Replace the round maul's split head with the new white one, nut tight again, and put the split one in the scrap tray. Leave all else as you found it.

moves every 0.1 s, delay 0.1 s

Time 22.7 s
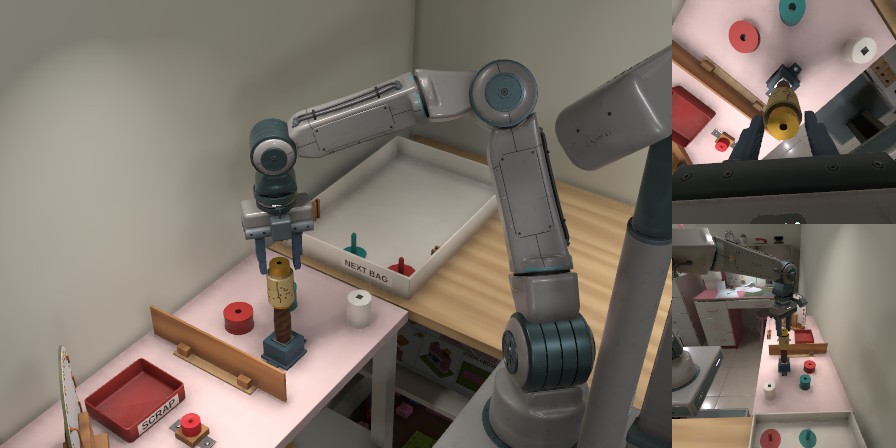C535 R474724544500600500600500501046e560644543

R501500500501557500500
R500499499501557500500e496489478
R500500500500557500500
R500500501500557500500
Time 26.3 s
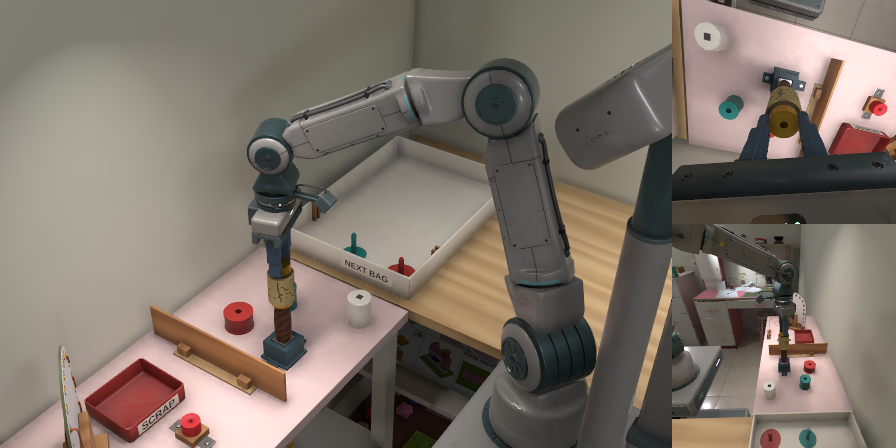C535 R475724544500600500491500400031e557637527

R500500500499443500500
R501500500499443500500e505508521
R501500500499443500500
R501500500499443500500
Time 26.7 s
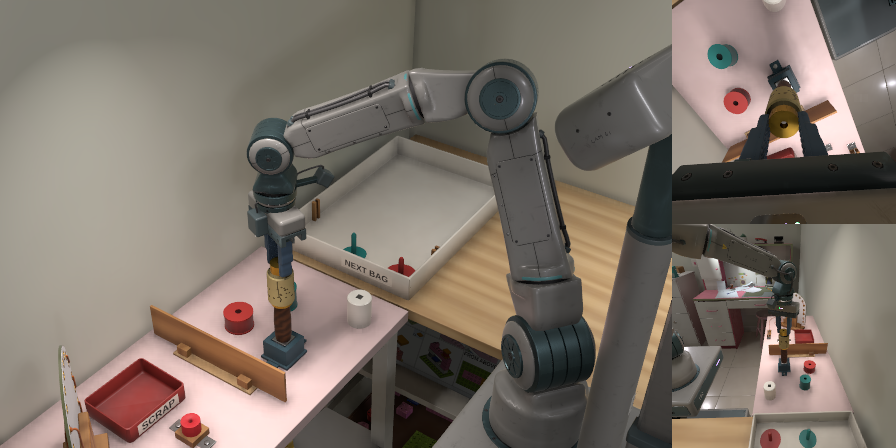C535 R474723544500600500570501428031e559640535

R500501500500443499500e503514526
R500501500500443499500
R500500501499443499500
R501500500499443499500
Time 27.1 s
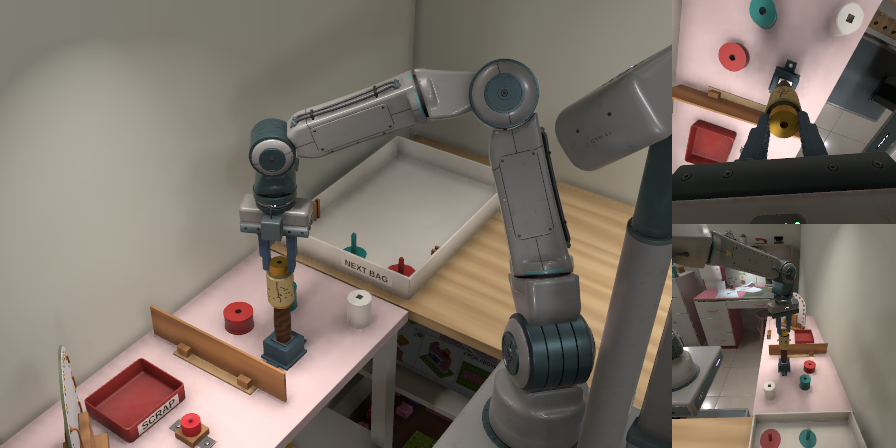C535 R474723544500600501600500495031e560644543

R501500500499447499500
R501500500500467499500
R501500500500488499500
hold
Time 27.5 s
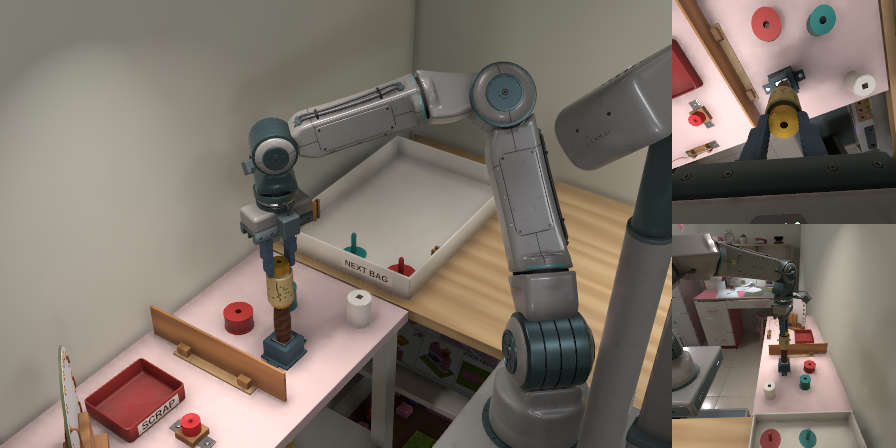C535 R474723544499600500578501562031e561651553

hold
R501500500500500499515
hold
hold
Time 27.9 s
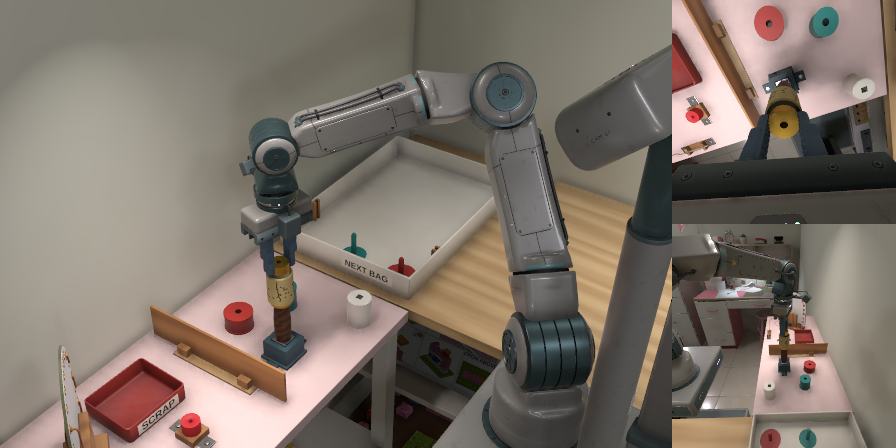C535 R475723544499600500578500563046e561651553

hold
R500500500500504500500
R500500500500524500500e499494492
R500500500500545500500
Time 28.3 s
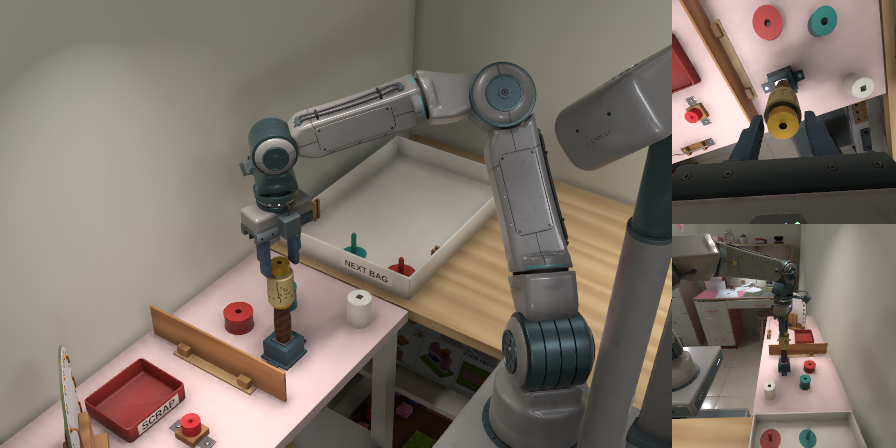C535 R475723544500600500582500557046e561649551

R500500500500555500500
R500500499500557500500
R500500500500557500500
R500500500500557500500e495488477
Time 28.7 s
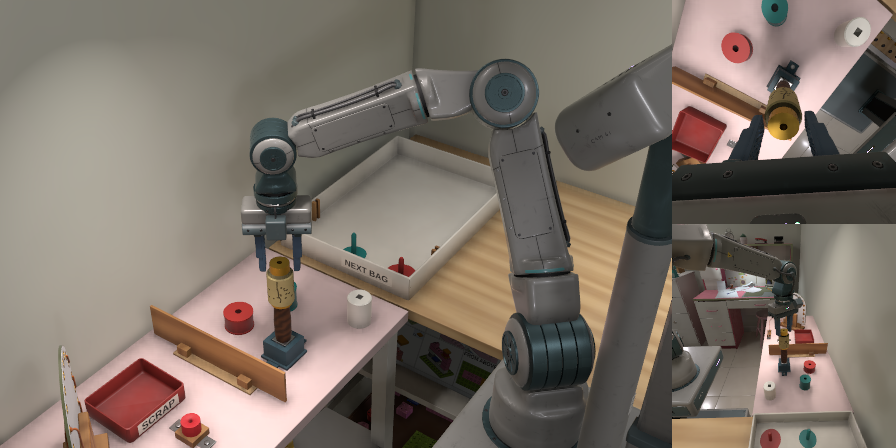C535 R475724544500600500598500480046e560642540

R500500500500557499500
R500500500500557499500
R500500500501557500500
R500500500501557500500e496493483
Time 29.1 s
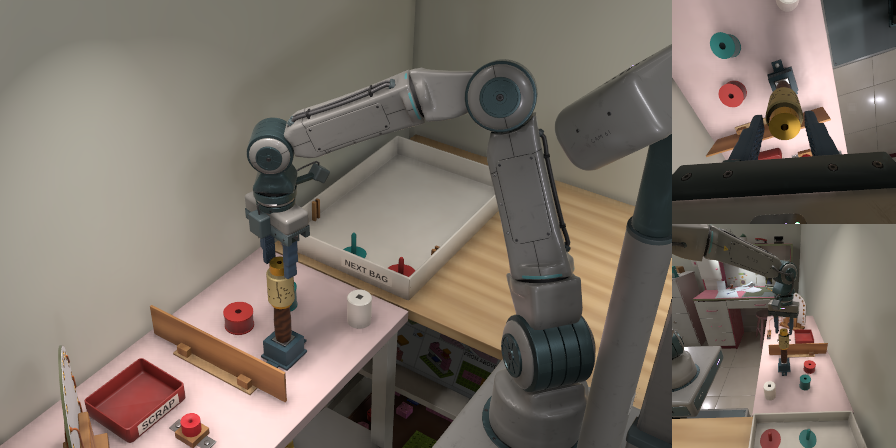C535 R474724544500600500549500413046e557638530

R500500500500557500500
R500500500500557500500
R500499499501556500500
R500499500500556500500
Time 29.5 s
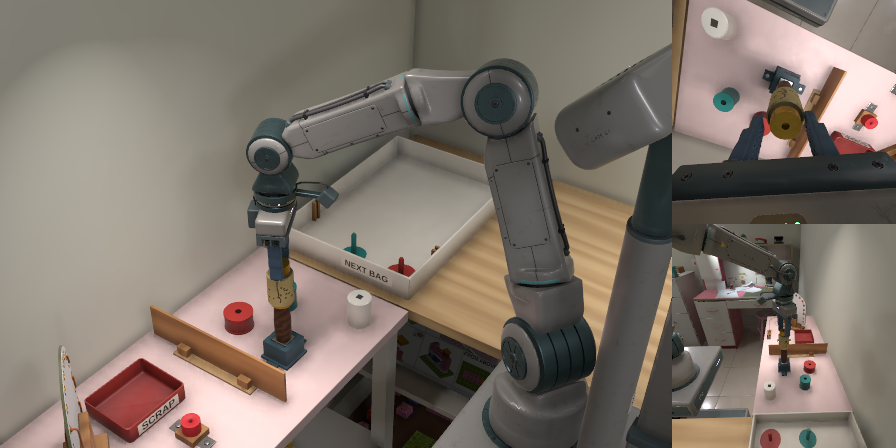C535 R474724544500600500476500403046e556636525

R500500500500557500500e497498492
R500500500500557500500
R501500500500557499500
R500500500500557500500
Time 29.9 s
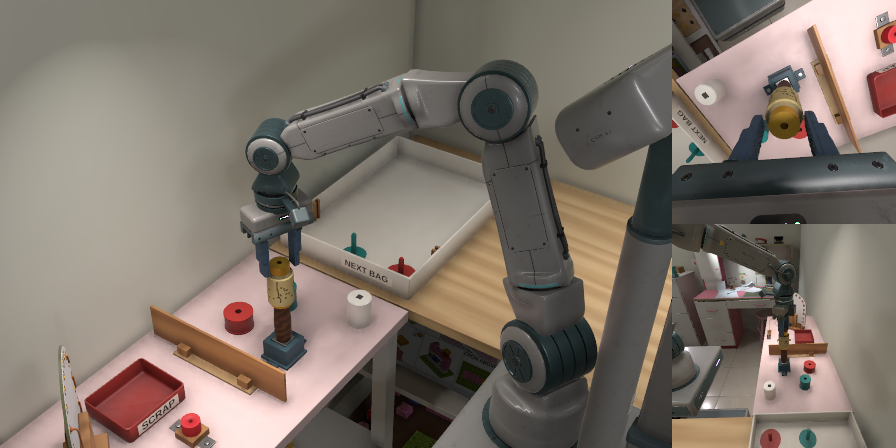C535 R474724544500600500411500454046e554635521

R500500500501557500500
R500500500500557500500
R500500500500557500500
R500500500500553500500
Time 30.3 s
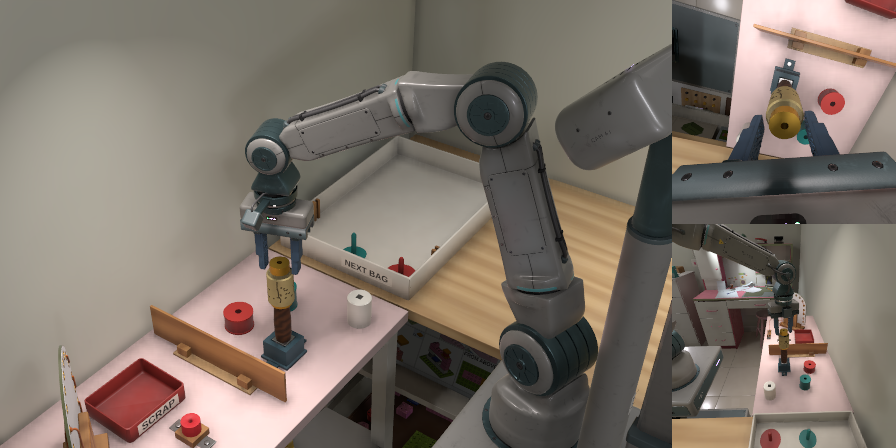C535 R475724544500600500412500547046e552634516

R500500500500533500500
R500500500500512500460
R500500500500502500460
R501500500500500500469
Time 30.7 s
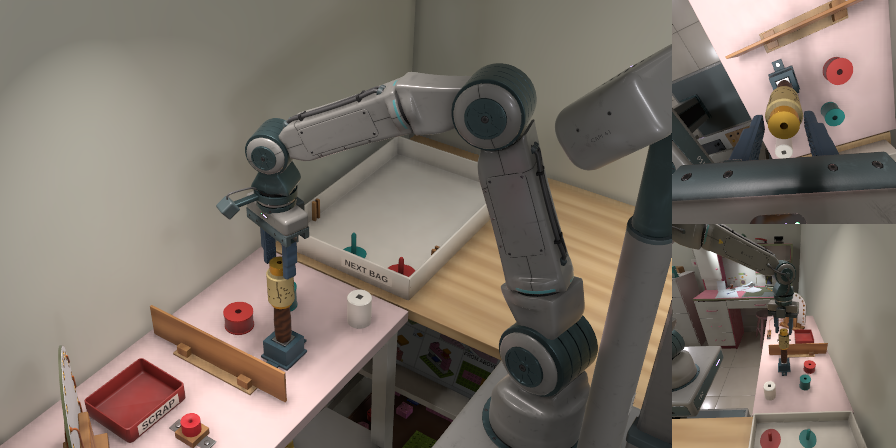C535 R474724544500600500438500578031e552634515

hold
R500500500500496499500e501501504
R500500500500476499500e502502507
R500500500500454500500
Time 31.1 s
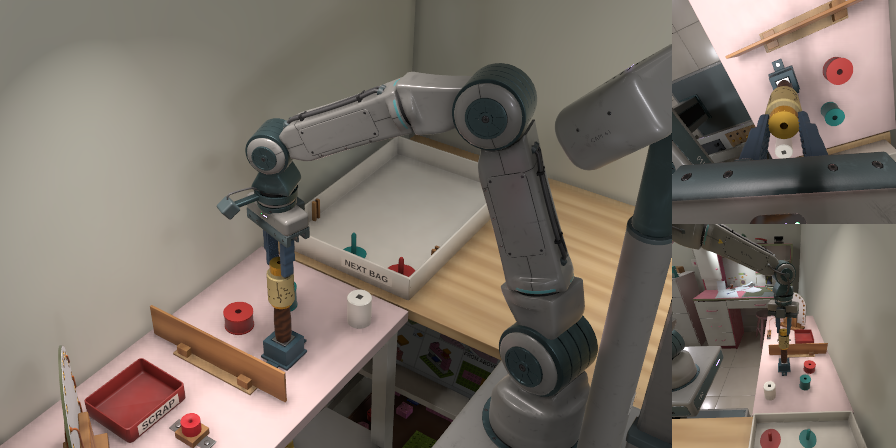C535 R474724544500600500433500574031e553634516

R501500500500445500500
R500500500500443500500
R500500500500443500500
R500500500500443500500
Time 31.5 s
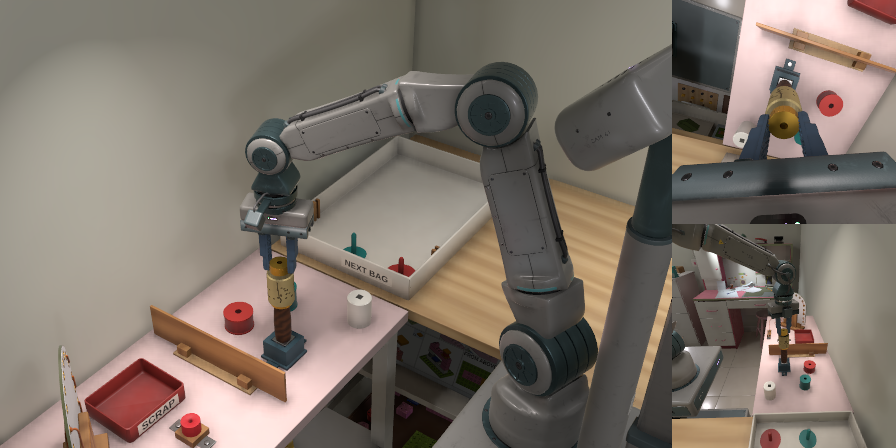C535 R474724544500600500400500501031e554635518

R500500500499443500500e503502512
R500500500499443500500
R501500500499443500500
R501500500500443500500
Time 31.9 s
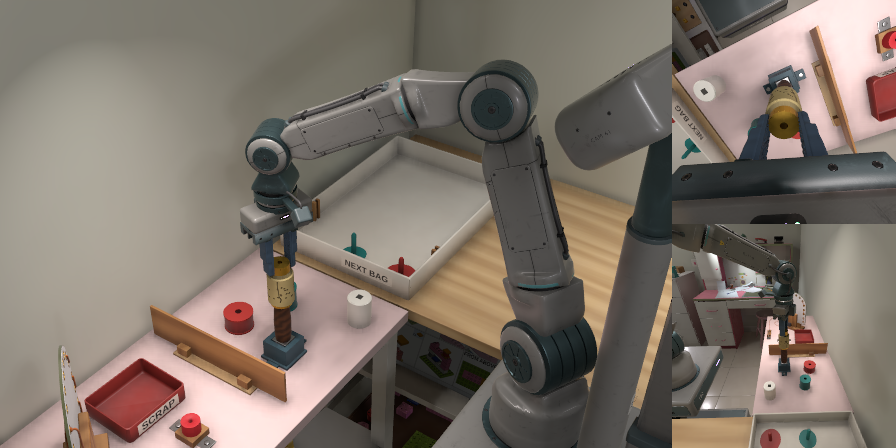C535 R474724544500600500433500425031e555635523

R501500500499443500500e504505515
R500500500499443499500
R500500500499443499500
R501500500500443500500e504506518
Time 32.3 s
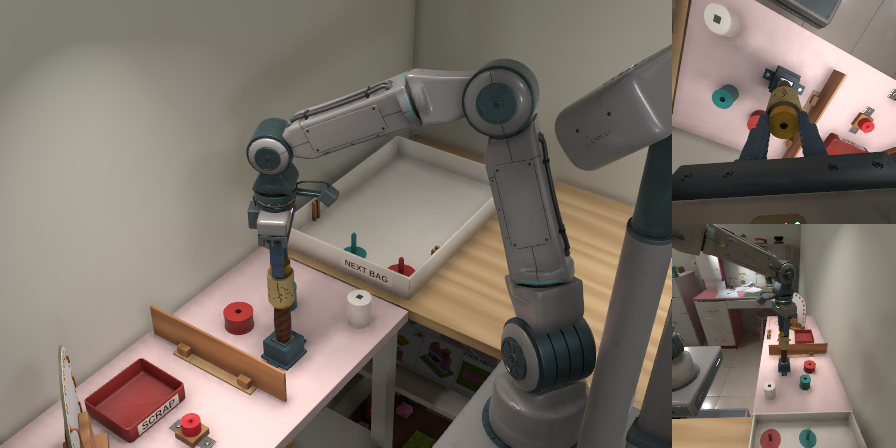C535 R474724544500600500513500401031e557637529

R501500500499443500500
R501500501499443500500
R500500500499443499500
R500500500500443499500e503514526
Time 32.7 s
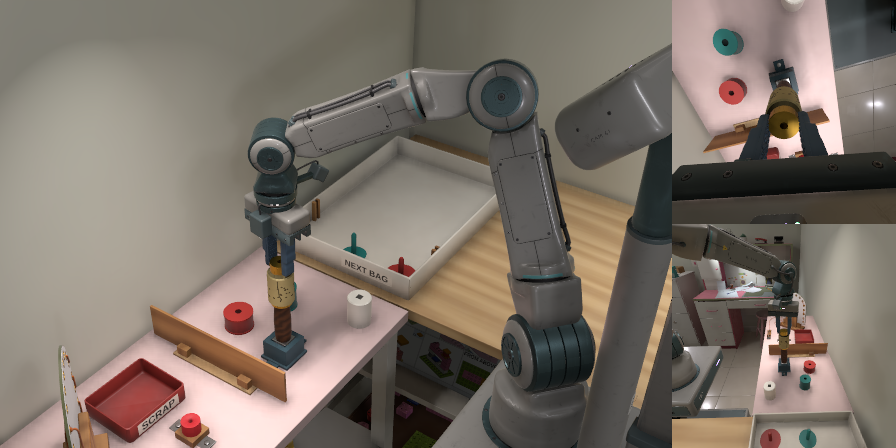C535 R474723544499600500583501445031e559641537

R500500500499443499500
R501500500499443500500
R501500500499443500500
R501500500499447499500
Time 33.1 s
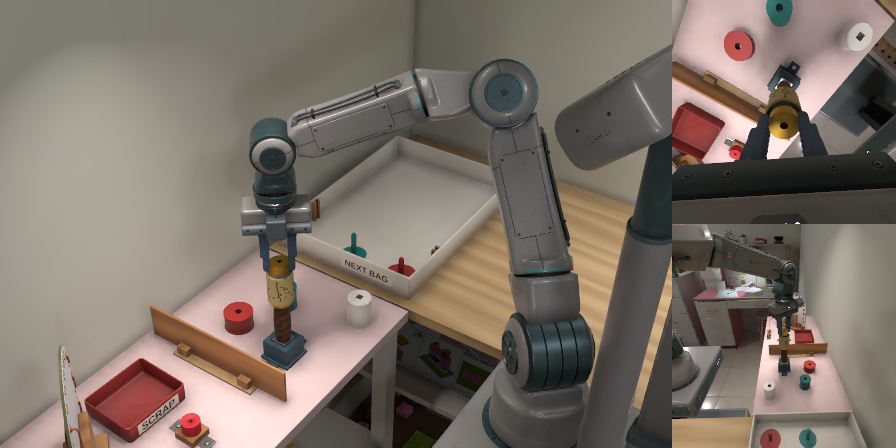C535 R474723544499600500596501527031e561647548

R500498500500466499500
R501495500500488499500
R500492499
R500491500
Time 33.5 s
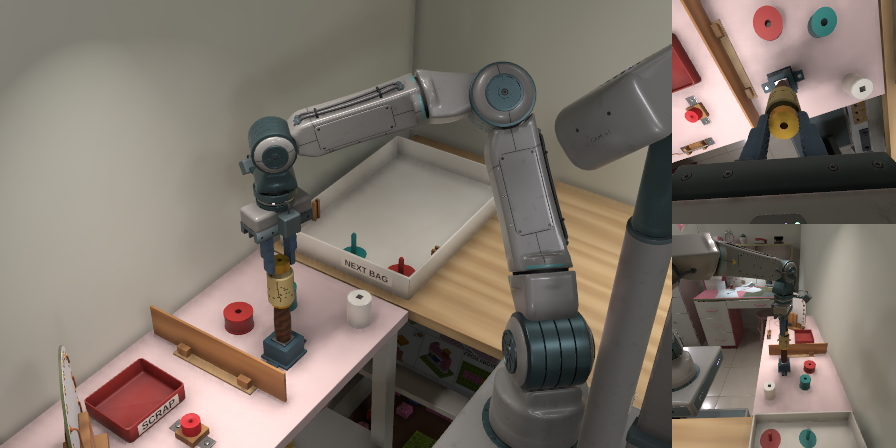C535 R475722544500600500578500563031e561650552

R500493500
hold
hold
hold
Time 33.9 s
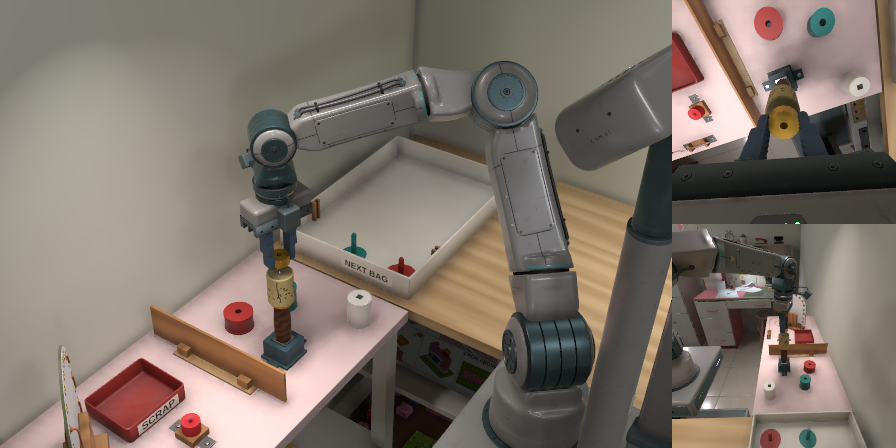C535 R475720544500600500578500563031e561649551

R504492499500499500500
R509486498500498500500
R521491495500495500500e521495499
R532505493500492500500
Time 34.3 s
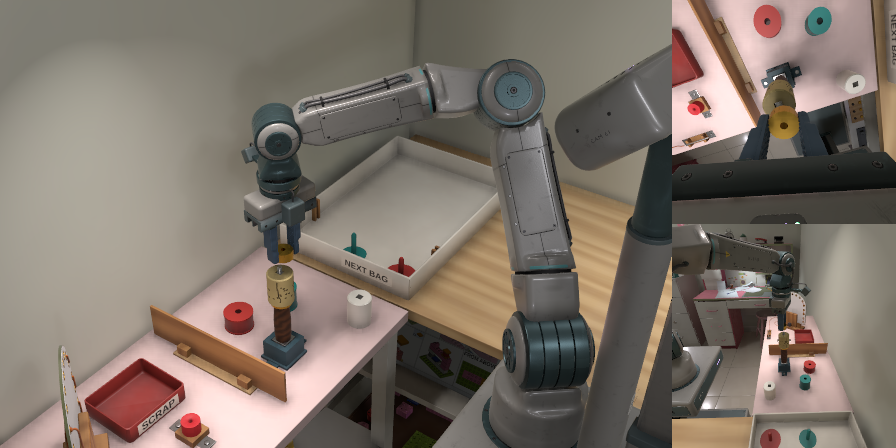C535 R479716543500600500576500566031e566648550

R535523494499490500500
R531537496499489500500
R523546501500492499500
R517550505500495500500
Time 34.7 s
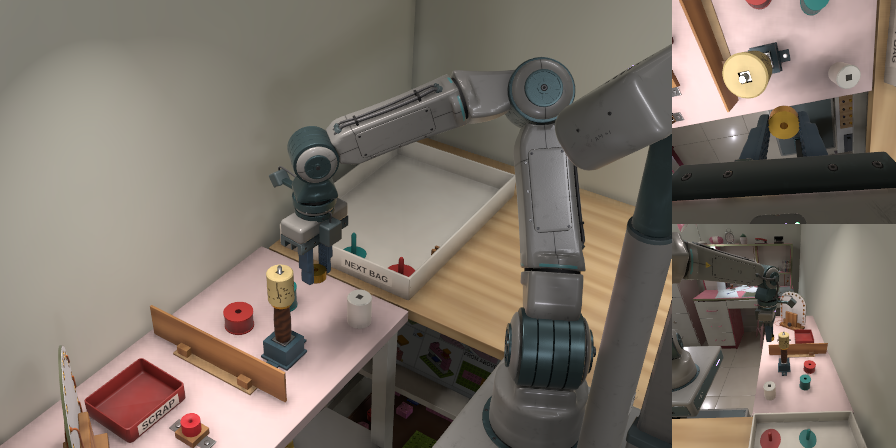C535 R492731542500600500566500576031e576650554

R514551506500497500500
R514551507500498500500
R511552506500498500500
R507551504
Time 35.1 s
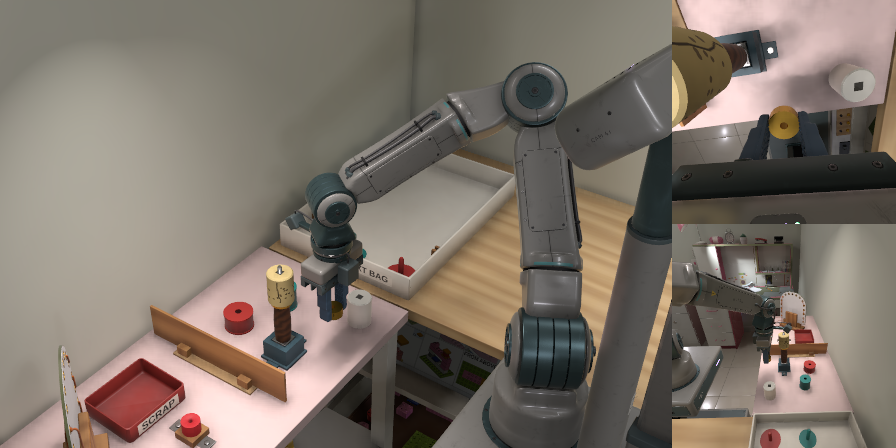C535 R498754544500600500562500578031e574656561

R504545502e485518516
R502537500
R500526500
R500517500
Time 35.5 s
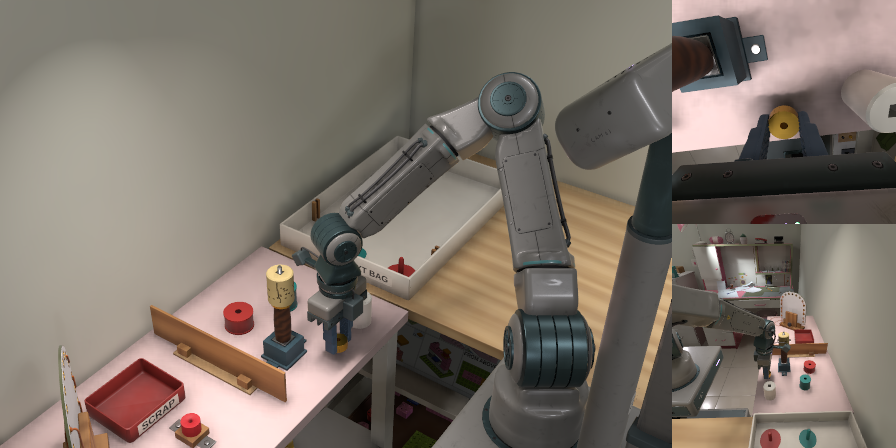C535 R499771545500600500562500578031e568663566

R500508500
hold
hold
R500501500500500500519
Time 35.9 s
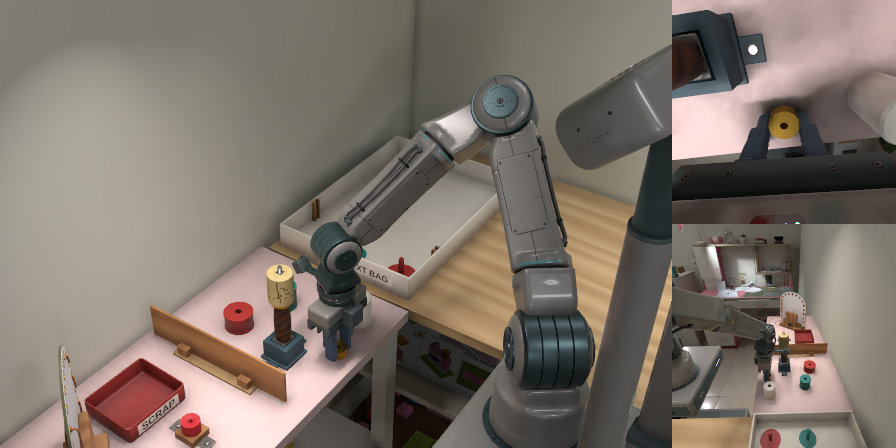C535 R499773545500600500562500578031e567663567

hold
hold
hold
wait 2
R500487500
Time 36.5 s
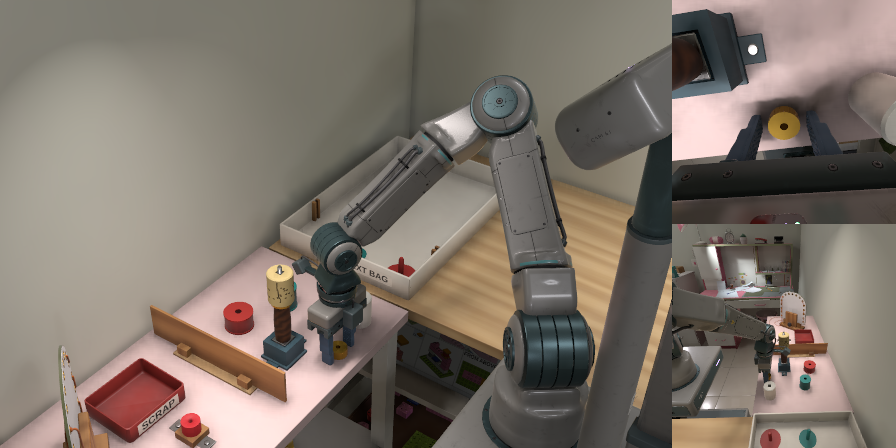C535 R499773545500600500562500578050e567664567

R499473500500500501500
R497459497503499504500
R494451494506499507500e525472475
R491446490509499512500
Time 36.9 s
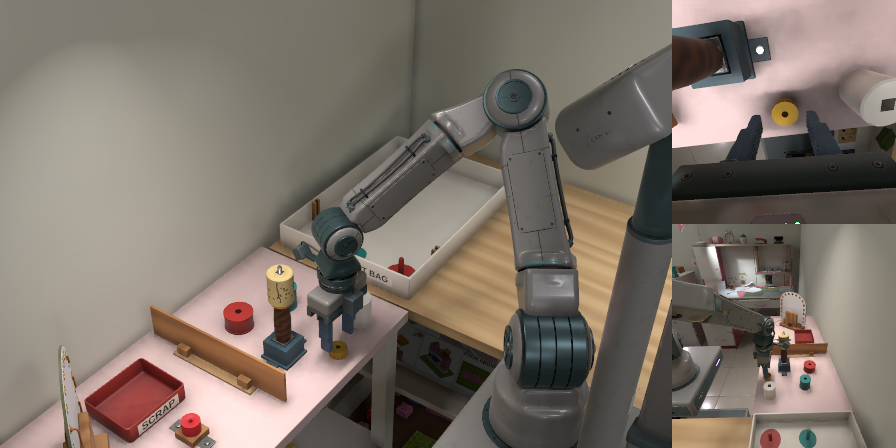C535 R498760544496600503562500579050e575654559

R487444488511499516500
R483444488512499517500
R477446492512499517500
R471451499512498516500
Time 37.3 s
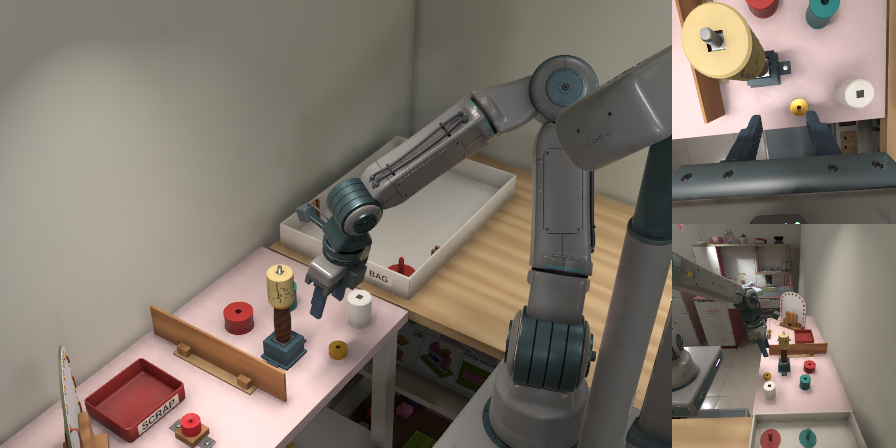C535 R491735539474595519560500580050e586642542

R468457504511498515522
R472469506508499512500
R480480505505500507500
R489490503503500504500
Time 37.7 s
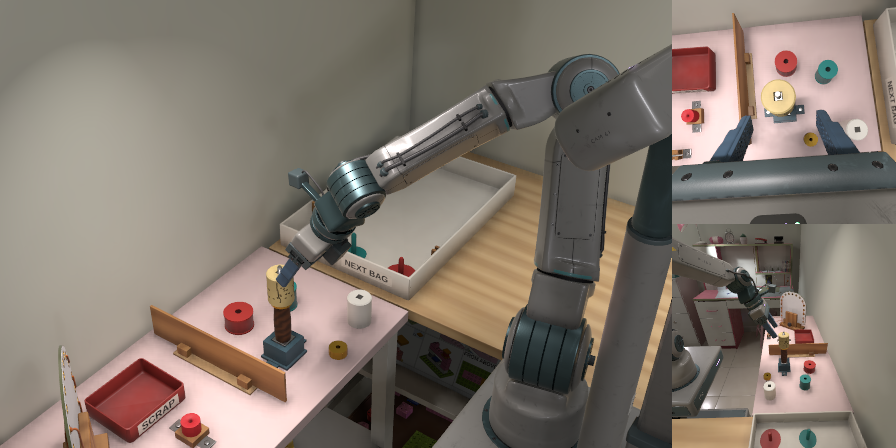C535 R480719541456584532559500581072e586638535

hold
hold
R496511504
R491521507
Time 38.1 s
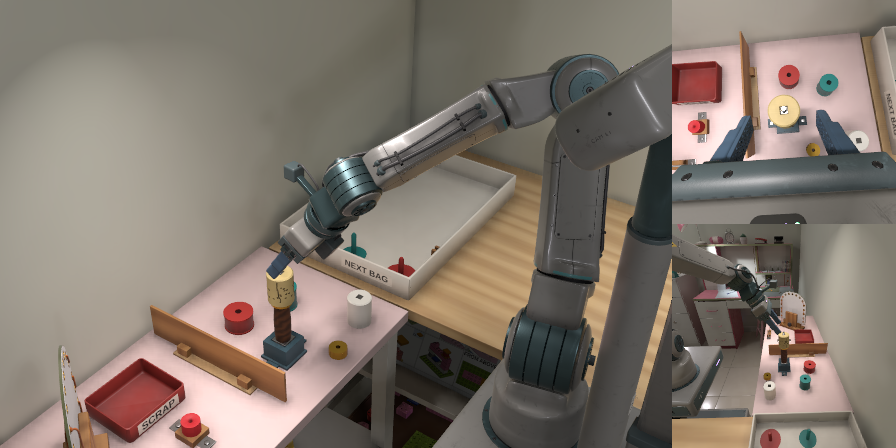C535 R478718541454583533559500581072e585638534

R488527508499500499500
R488528509
R489524508
R492518506
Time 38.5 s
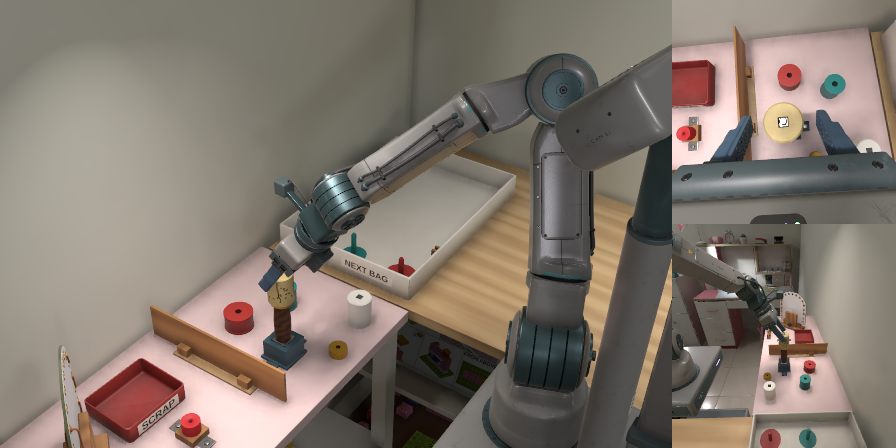C535 R473728545455583532559500581072e576637534

R496509504
hold
R500500500
R500500499500500500460
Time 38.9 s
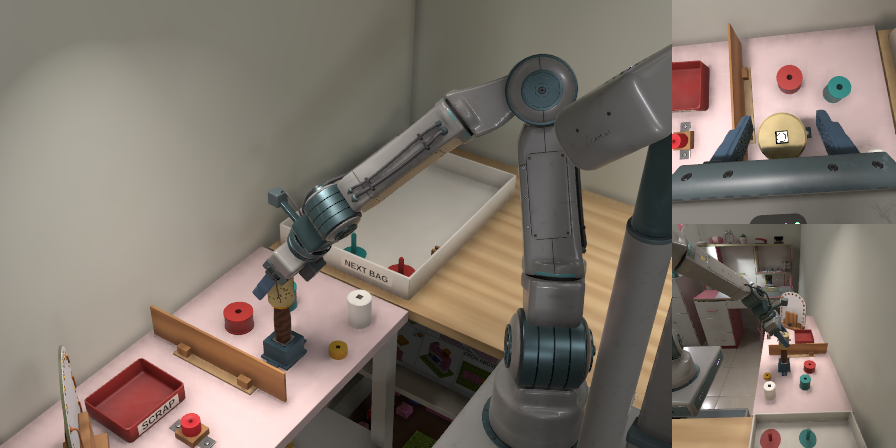C535 R471733547455583532559500581072e572638535

R500500500500500500460
R500500500500500500460
R500500500500500500490
R500500500500500500490
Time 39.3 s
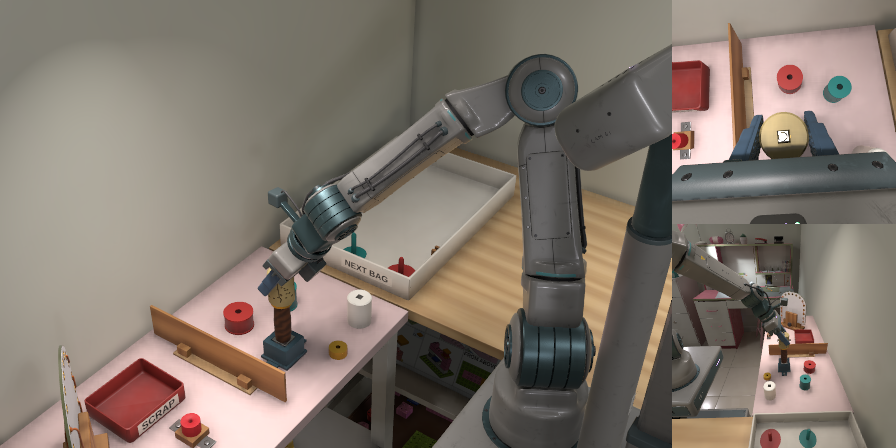C535 R471733546455583532559500581045e572638535

R500500500500500500490
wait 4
R500492500
R500483500
R500474500
